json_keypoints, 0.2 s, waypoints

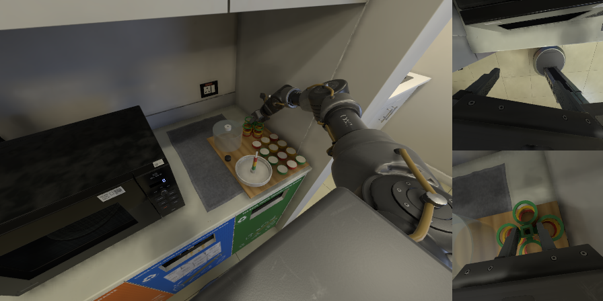R 707 -608 1014, 59 -1 -81, -3 -100 0, 38. L 351 330 1312, 0 0 -100, -34 -94 0, 110. Base. Head -32 46. Camera 119 -43 1582, 59 -37 -72, -53 -85 0
{"right": {"points": [637.2, -606.5, 1111.5, 708.3, -579.3, 1014.4, 706.7, -637.2, 1014.3]}, "left": {"points": [350.7, 330.2, 1432.4, 328.2, 268.8, 1312.6, 372.9, 390.9, 1312.2]}, "base": [0.0, 0.0, 0.000], "head": [-0.557, 0.803]}

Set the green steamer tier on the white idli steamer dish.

{"right": {"points": [639.6, -606.2, 1107.4, 710.9, -579.0, 1010.4, 709.4, -636.9, 1010.3]}, "left": {"points": [350.1, 330.3, 1432.5, 327.7, 268.9, 1312.7, 372.3, 391.0, 1312.3]}, "base": [0.0, 0.0, -0.001]}
